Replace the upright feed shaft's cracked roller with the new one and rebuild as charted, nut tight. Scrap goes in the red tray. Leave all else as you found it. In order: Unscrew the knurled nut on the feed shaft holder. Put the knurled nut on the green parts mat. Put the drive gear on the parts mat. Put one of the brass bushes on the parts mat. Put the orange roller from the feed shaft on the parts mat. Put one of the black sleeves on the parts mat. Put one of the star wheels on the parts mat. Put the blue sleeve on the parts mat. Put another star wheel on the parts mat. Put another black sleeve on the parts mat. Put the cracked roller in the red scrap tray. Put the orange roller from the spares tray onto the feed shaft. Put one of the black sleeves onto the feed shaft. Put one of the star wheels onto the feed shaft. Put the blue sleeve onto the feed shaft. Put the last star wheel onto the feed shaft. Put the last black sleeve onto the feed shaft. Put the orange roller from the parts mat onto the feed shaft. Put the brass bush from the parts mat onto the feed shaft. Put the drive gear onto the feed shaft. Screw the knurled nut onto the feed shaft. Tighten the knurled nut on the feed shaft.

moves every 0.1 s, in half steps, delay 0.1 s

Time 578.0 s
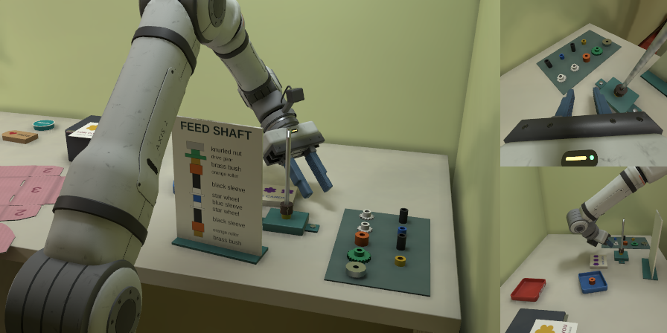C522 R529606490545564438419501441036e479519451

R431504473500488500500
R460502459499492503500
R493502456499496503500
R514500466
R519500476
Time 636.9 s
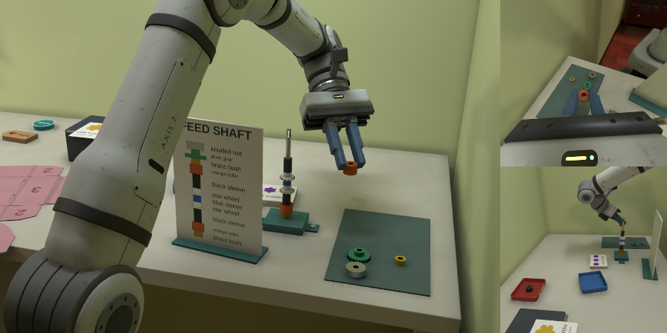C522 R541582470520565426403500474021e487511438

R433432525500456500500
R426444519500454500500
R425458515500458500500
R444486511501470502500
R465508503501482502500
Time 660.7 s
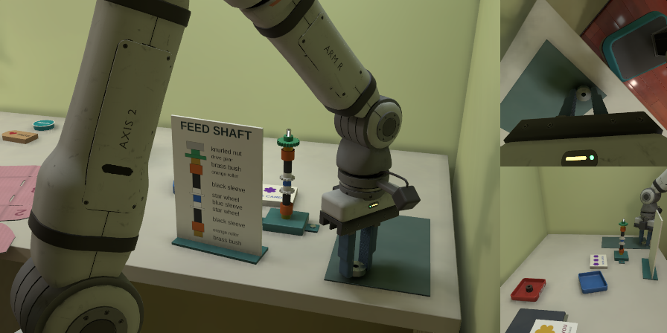C522 R541613440500600500417500444027e482494400

R476412540500452500500
R469412553500436500500
R465414558501430502500
R463418564501426502500
R459422567501422502500
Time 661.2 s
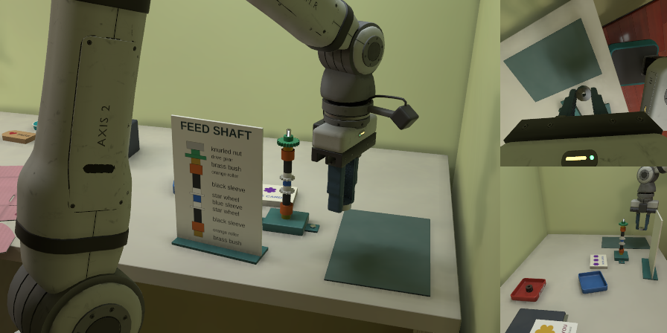C522 R534590451500600500449500414027e471491396

R456428570500418500500
R455434572500414500500
R454442575501412502500
R456454574501414502500
R467480558501432502500
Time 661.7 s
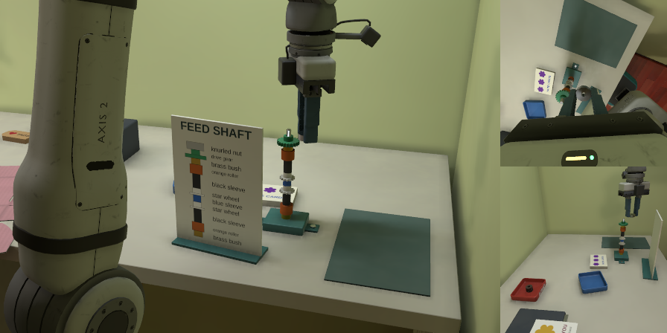C522 R522571470500600500525499403027e468491398

R479504537503456501500
R491510516502480499500
hold
R500498500500500500500
hold
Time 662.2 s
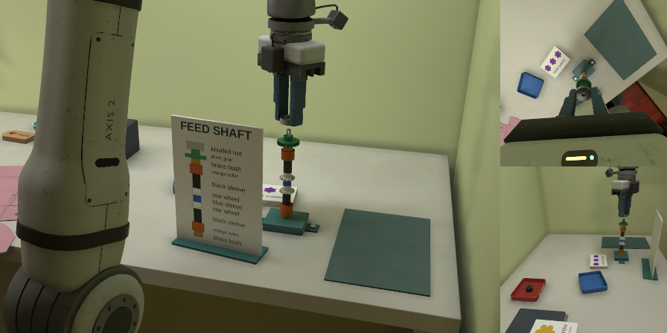C522 R517569479500600500558500418027e468492402

R500500500
hold
R500506500
R500510500
R500512500
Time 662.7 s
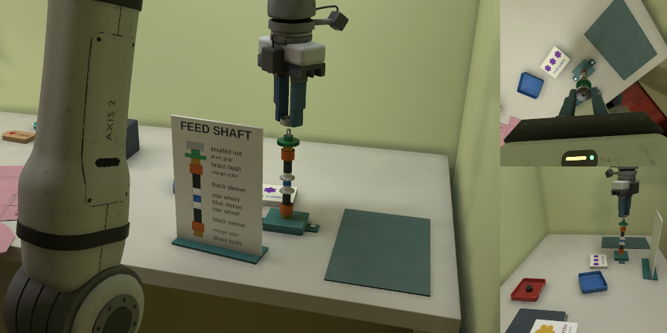C522 R517570479500600500558500418027e468492402

R499510498
R499512498
R500512500
R500508500
hold
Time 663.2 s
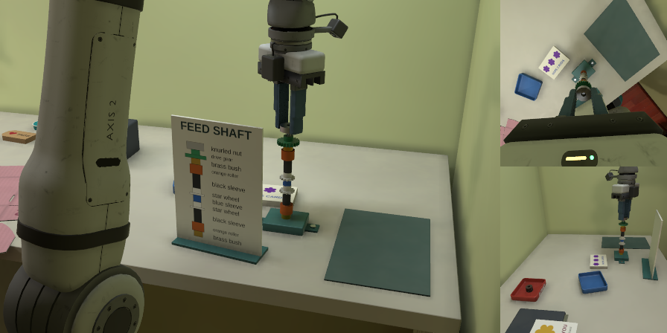C522 R517572479500600500558500418027e469492402

hold
R500504500500548500500
R500504500500594500500
R500504500500612500500
R500504500500614500500
R500504500500614500500
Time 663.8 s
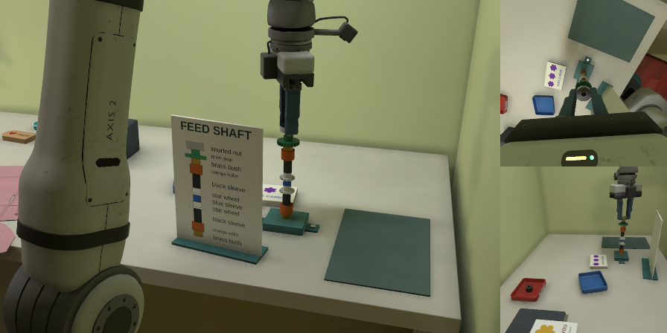C522 R517572479500600500507500400027e469492402

R500504500500614500500
R500504500500616500500
R500504500500616500500
R500504500500614500500
R500504500500614500500
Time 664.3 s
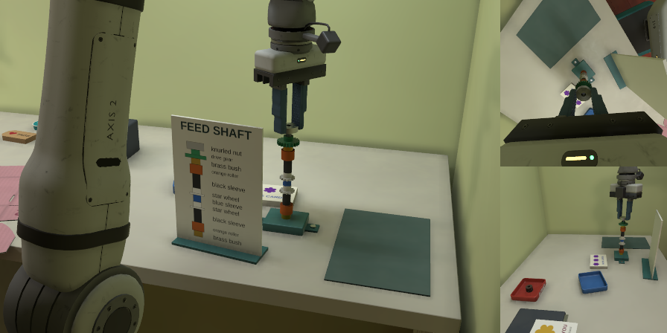C522 R517572479500600500416500445027e469492402

R500504500500616500500
R500504500500616500500
R500504500500614500500
R498504501500614500500
R498504501500614500500
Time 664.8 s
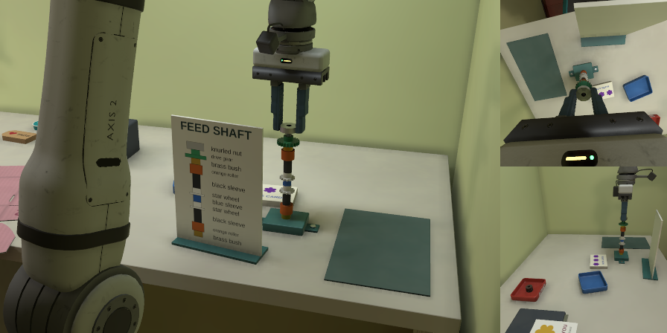C522 R517573479500600500411500546027e469492402

R498504501500614500500
R498504501500616500500
R498504501500616500500
R498504501500614500500
R498504501500614500500
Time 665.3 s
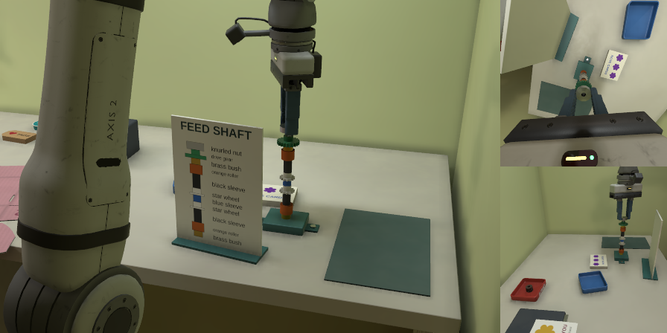C522 R517573479500600500496500600027e469492402

R498504501500614500500
R498504501500616500500
R498504501500616500500
R498504501500614500500
R498504501500614500500
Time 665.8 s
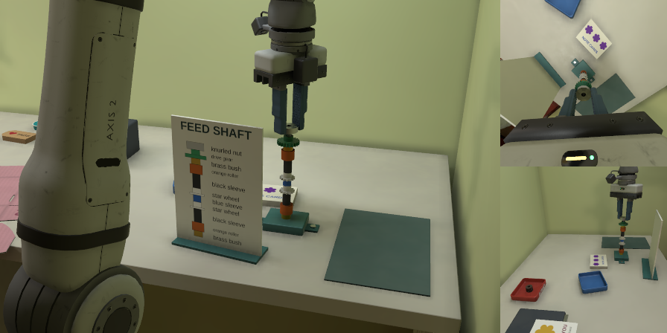C522 R517573479500600500585499552027e469492402

R498504501500608500500
R498504501500568500500
hold
hold
R498504501500502500500
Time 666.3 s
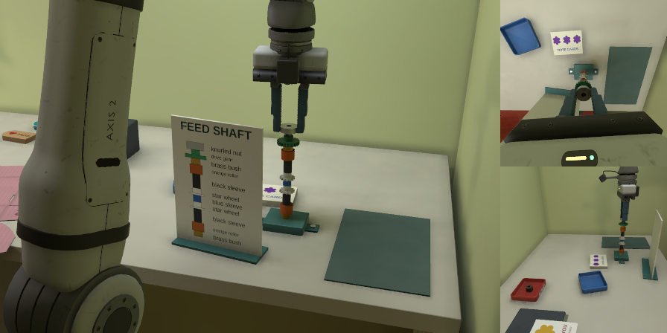C522 R517573478500600500599500483027e469492402

hold
hold
R498504501500500500510
R498504501500500500508
hold
hold
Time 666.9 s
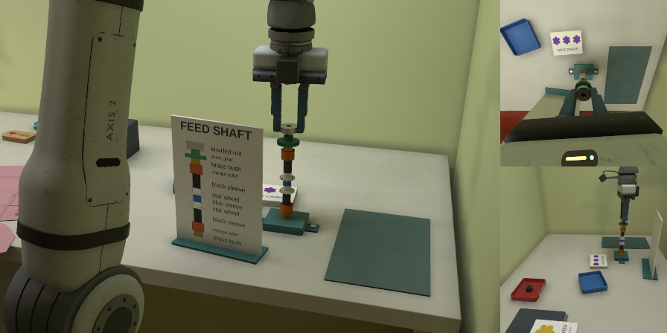C522 R517573478500600500598500483027e469492402

R500500500500492500500
R500500500500454500500
R500500500500412500500
R500500500500390500500
R500498500500386500500
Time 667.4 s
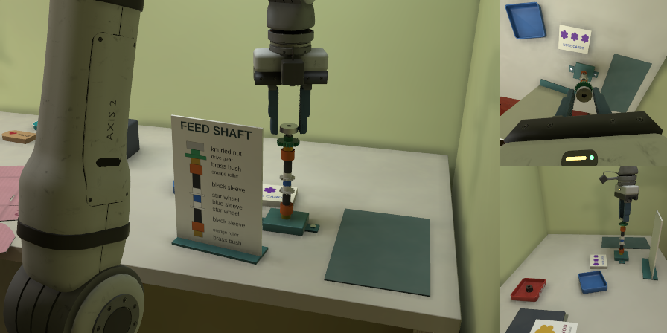C522 R517573479500600500599500516035e469492402

R500498500498386501500
R500500500498388501500
R500500500500388500500
R500500500501386502500
R500498500501386502500
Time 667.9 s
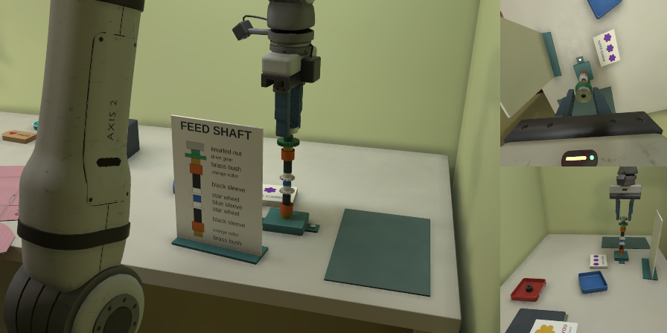C522 R517573479500600500535500594035e469492402

R502500499500386500500
R500500500500386500500
R500500500500388500500
R500500500500388500500
R499498498500386500500
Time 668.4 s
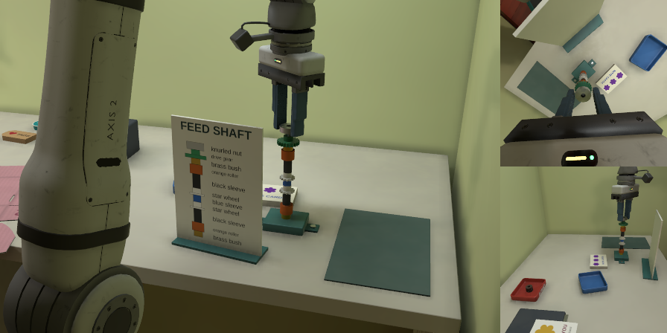C522 R517573479500600500435500576035e469492403

R499498498500386500500
R500500500500388500500
R500500500500388500500
R500500500500386500500
R500498500500386500500
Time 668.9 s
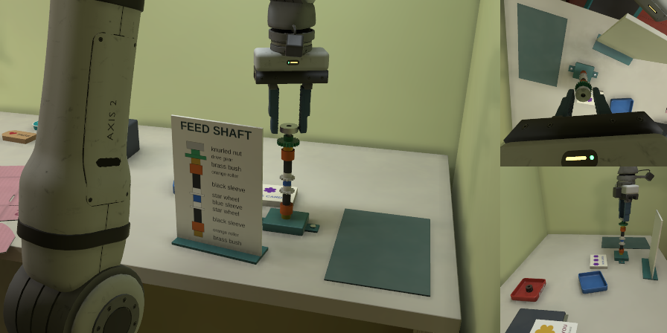C522 R517573479500600500402500481035e469492402

R500498500500386500500
R500500500500386500500
R500500500500388500500
R500500500500388500500
R500498500500386500500
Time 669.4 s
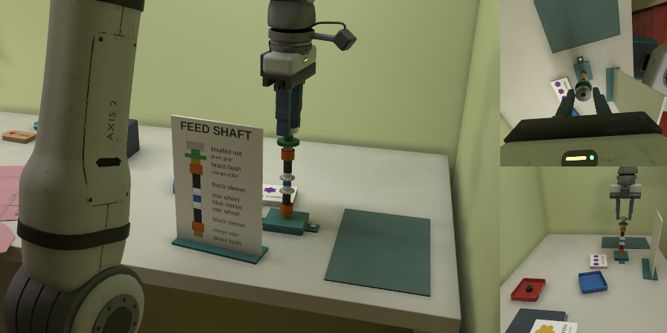C522 R517573479500600500468500405035e469492402

R500500500500386500500
R500500500500394500486
R500500500500434500500
R500498500500476500500
hold
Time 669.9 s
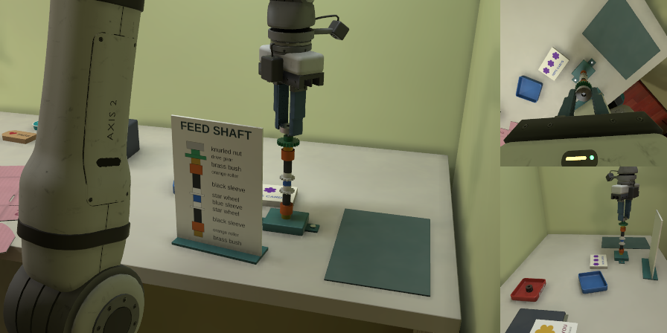C522 R517573478500600500556500417028e469492402

R500498500500508500500
R500498500500548500493
R500498500500590500500
R500500500502610499500
R500500500502612499500
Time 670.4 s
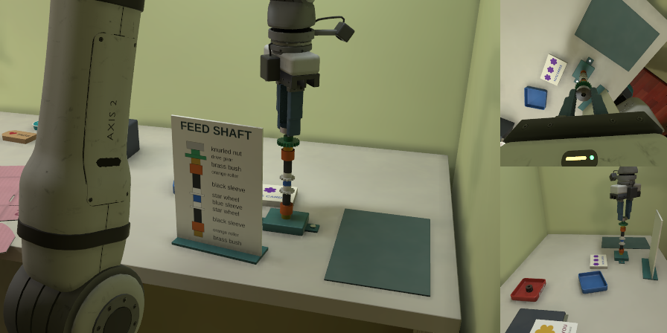C522 R517573479500600500527500404027e469492403

R500500500500612500500
R500500500500614500500
R500498500500614500500
R500498500500614500500
R500498500500614500500
